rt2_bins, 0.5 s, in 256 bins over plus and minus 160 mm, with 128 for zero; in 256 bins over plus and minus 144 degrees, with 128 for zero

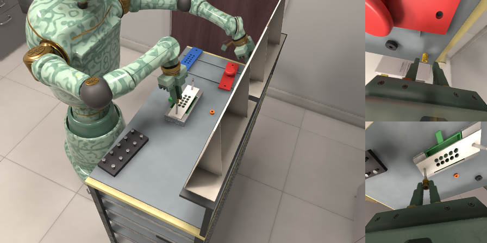R 525 -67 140, 23 -6 -97, 26 97 0, 16. L 716 359 58, 59 0 -81, 0 100 0, 34. Base. Camera 845 -808 984, -23 59 -77, 91 41 4

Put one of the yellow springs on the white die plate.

0 128 128 123 128 128 128 228 128 128 128 128 128 128 175 128 128 128
